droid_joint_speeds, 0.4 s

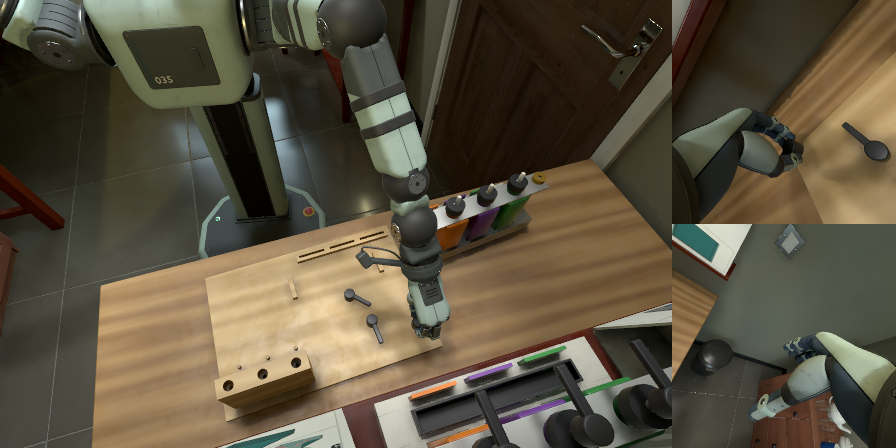R joints 170 37 41 88 78 -27 -37, 475 -330 1239, 1 1 -100, 96 -29 0, 81, tips 13 -10 103, 18 89 104, 3 90 105, -11 90 102. L joints 122 21 -13 82 -5 -1 -6, 603 419 860, 0 0 -100, -96 -28 0, 16, tips 12 -25 104, 20 -54 105, 5 -53 105, -8 -35 48. Torso joints 697. Base. Camera 812 277 1536, -54 1 -84, 7 100 -3

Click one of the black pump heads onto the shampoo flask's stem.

[0.00, 0.00, 0.00, 0.00, 0.00, 0.00, 0.00, 0.00, 0.000, 0.000, 0.000, 0.000, 0.000, 0.000, 0.000, 0.000, 0.000, 0.000, 0.000, 0.000, 0.40, 0.10, -0.21, 0.27, 0.45, -0.07, 0.48, 0.99, 0.000, 0.000, 0.000, 0.000, 0.000, 0.000, 0.000, 0.000, 0.000, 0.000, -0.002, -0.003, 0.000, 0.000, 0.000, 0.000]
